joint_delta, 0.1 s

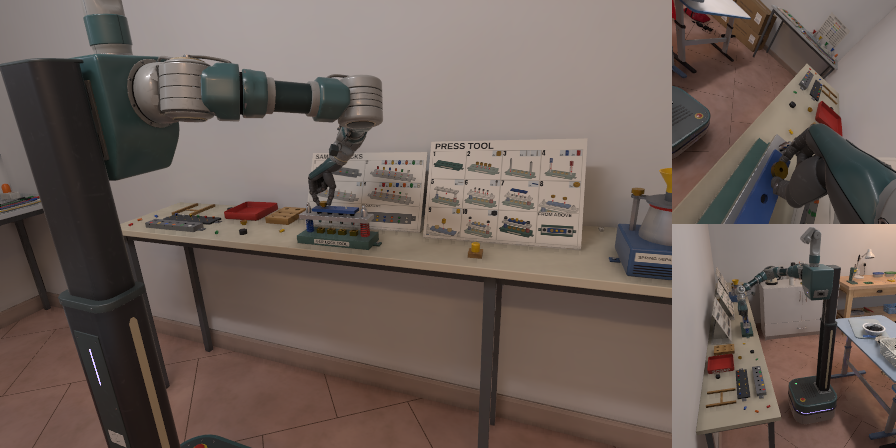R joints 79 50 -98 80 -57 60 102, 540 -177 129, 0 -1 -100, -6 100 -1, 10, tips 15 29 124, 15 63 126, 7 45 63, -10 43 56, -22 42 51. Torso joints 775. Base. Camera -549 -750 457, 85 42 -31, 42 -91 -8

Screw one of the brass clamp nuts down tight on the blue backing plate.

R524563448615400309789490t503515495i502485495m500500500r500500500l501499500 B500500500
